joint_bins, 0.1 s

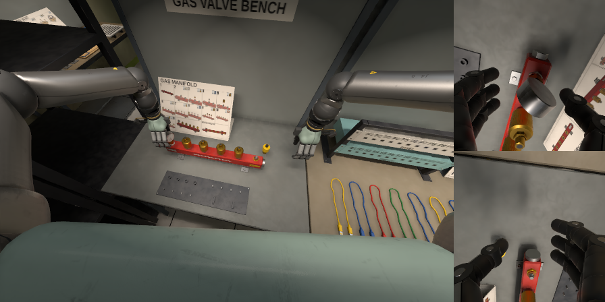R joints 107 46 -126 103 -64 7 -37, 516 -293 179, -1 1 -100, -100 -2 1, 56, tips 0 -37 145, 23 36 147, 0 36 147, -23 36 147. L joints 95 42 -118 81 -66 7 -48, 585 325 140, 1 0 -100, 100 4 1, 79, tips 0 50 145, 23 -46 146, 0 -47 146, -23 -47 146. Torso joints 895. Base. Head 2 57. Camera 125 4 748, 54 2 -84, 4 -100 0

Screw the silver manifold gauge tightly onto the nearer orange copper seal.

128 128 128 129 128 128 128 113 128 128 128 128 128 128 128 128 128 128 128 128 123 129 137 126 123 124 167 159 128 128 128 128 128 128 128 128 128 128 128 128 128 128 128 128 128 128
